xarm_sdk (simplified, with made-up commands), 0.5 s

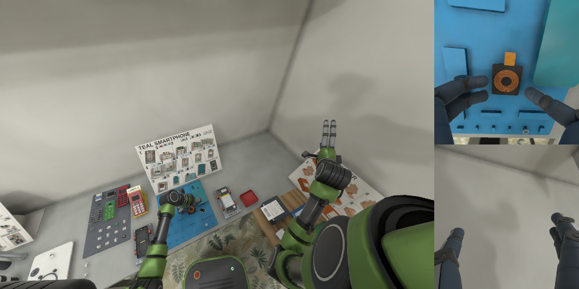R 500 -539 1274, 87 -46 20, -3 34 94, 126, tips 0 -75 146, 12 74 147, -12 74 147. L 452 108 782, 2 -3 -100, 29 -96 4, 47, tips 0 33 129, 12 -32 131, -12 -32 131. Base. Camera 111 -12 1707, 67 -9 -73, -13 -99 0
right.set_servo_cartesian([500.3, -538.6, 1273.9, 78.2, 16.4, 58.8])
right.set_gripper_position(850)
right.move_thumb(0.0, -74.9, 145.6)
right.move_index(11.5, 73.7, 146.7)
right.move_middle(-11.5, 73.7, 146.7)
left.set_servo_cartesian([451.6, 107.5, 781.8, 178.0, -0.5, 16.9])
left.set_gripper_position(318)
left.move_thumb(0.0, 32.6, 129.4)
left.move_index(11.5, -31.7, 130.6)
left.move_middle(-11.5, -31.7, 130.6)
base.move(0.0, 0.0, 0.0)

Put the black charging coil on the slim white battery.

right.set_servo_cartesian([500.5, -538.6, 1273.8, 78.3, 16.5, 58.8])
right.move_thumb(0.0, -74.8, 145.6)
right.move_index(11.5, 73.6, 146.8)
right.move_middle(-11.5, 73.6, 146.7)
left.set_servo_cartesian([451.6, 107.6, 759.6, 177.8, 0.2, 16.9])
left.set_gripper_position(319)
left.move_thumb(0.0, 33.3, 129.7)
left.move_index(11.5, -31.1, 130.7)
left.move_middle(-11.5, -31.1, 130.7)
base.move(0.0, 0.1, 0.0)
